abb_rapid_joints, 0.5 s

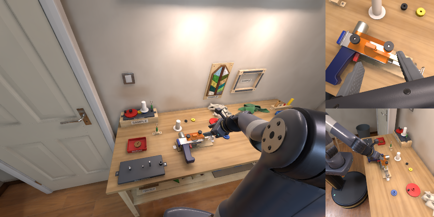R joints 20 19 99 42 52 77, 508 -40 1009, 44 40 -80, 82 -55 17, 60. Torso joints 460. Base. Camera 27 166 1501, 80 12 -59, 14 -99 0
MoveAbsJ [20.3,18.7,98.6,41.8,52.4,77.3], vmax, fine, tool0;
g_MoveTo 60.0;
Set_torso [460.0];
Set_base [0.0,0.0,0.0];

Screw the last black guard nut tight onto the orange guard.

MoveAbsJ [32.2,15.3,108.8,62.7,58.9,68.6], vmax, fine, tool0;
